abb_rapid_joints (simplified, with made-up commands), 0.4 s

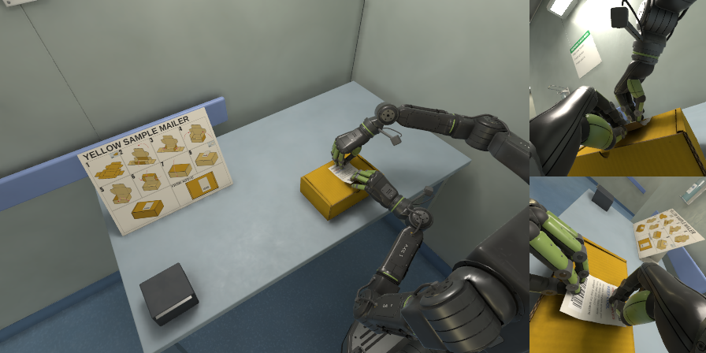R joints 75 27 -74 74 101 -56 -38, 566 -22 876, 4 16 -99, 25 95 17, 0, tips 13 46 121, 20 50 125, 6 49 124, -12 51 122, -28 53 109. L joints 20 2 -64 104 -74 -79 82, 485 -24 886, 88 6 -48, -45 -25 -86, 0, tips 15 -39 124, 21 -50 124, 4 -55 126, -13 -60 121, -28 -49 109. Torso joints 340. Base. Camera 55 576 1687, 58 -32 -75, -53 -84 -5
T_ROB_R: MoveAbsJ [75.3,26.9,-73.5,73.7,101.5,-56.5,-38.1], v10, fine, tool0;
T_ROB_R: g_MoveTo 0.0;
T_ROB_R: Set_thumb [13.5,46.5,120.7];
T_ROB_R: Set_index [20.2,49.6,124.8];
T_ROB_R: Set_middle [5.7,48.8,123.7];
T_ROB_R: Set_ring [-12.1,51.1,121.9];
T_ROB_R: Set_little [-28.0,53.2,109.3];
T_ROB_L: MoveAbsJ [20.5,2.4,-63.8,104.3,-73.7,-79.1,81.7], v10, fine, tool0;
T_ROB_L: g_MoveTo 0.0;
T_ROB_L: Set_thumb [15.2,-39.1,123.9];
T_ROB_L: Set_index [20.7,-49.5,124.4];
T_ROB_L: Set_middle [4.4,-54.9,126.0];
T_ROB_L: Set_ring [-12.6,-59.5,121.1];
T_ROB_L: Set_little [-27.9,-49.2,109.4];
Set_torso [339.9];
Set_base [0.0,0.0,0.0];

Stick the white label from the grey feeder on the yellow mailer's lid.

T_ROB_R: MoveAbsJ [74.8,26.6,-73.8,73.2,101.5,-56.5,-38.4], v20, fine, tool0;
T_ROB_R: g_MoveTo 0.6;
T_ROB_R: Set_thumb [20.5,81.1,99.2];
T_ROB_R: Set_index [18.9,27.1,112.8];
T_ROB_R: Set_middle [4.9,38.0,118.3];
T_ROB_R: Set_ring [-12.1,51.4,121.9];
T_ROB_L: MoveAbsJ [20.7,2.2,-63.5,104.6,-73.4,-79.0,81.1], v10, fine, tool0;
T_ROB_L: Set_thumb [15.7,-39.6,123.4];
T_ROB_L: Set_index [20.7,-49.5,123.9];
T_ROB_L: Set_ring [-12.6,-59.3,121.1];
T_ROB_L: Set_little [-27.8,-49.1,109.4];
Set_base [0.0,0.1,0.0];
